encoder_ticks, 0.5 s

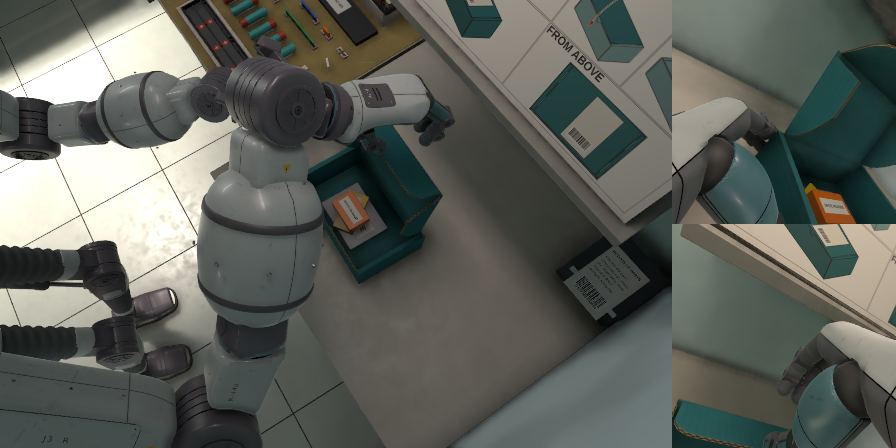R joints 72 27 -34 113 20 -99 42, 783 -128 270, 18 -1 -98, 98 -7 18, 44, tips 21 26 153, 29 90 155, 6 90 154. L joints 29 13 -17 108 45 -39 46, 693 -27 45, 17 -92 -36, -98 -18 0, 119, tips 21 15 150, 31 -137 150, 6 -135 152. Torso joints 466. Base. Camera 613 -455 934, 6 33 -94, 94 -34 -6
2867,2352,1663,3335,2271,924,2528,44,21,26,153,29,90,155,6,90,154,2376,2192,1857,3273,2562,1599,2569,119,21,15,150,31,-137,150,6,-135,152,466,0,0,2048

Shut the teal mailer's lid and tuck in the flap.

2883,2340,1669,3266,2338,931,2474,44,22,25,153,30,90,155,6,91,154,2376,2192,1856,3272,2561,1601,2567,116,18,-10,152,31,-107,157,5,-118,154,466,0,0,2048
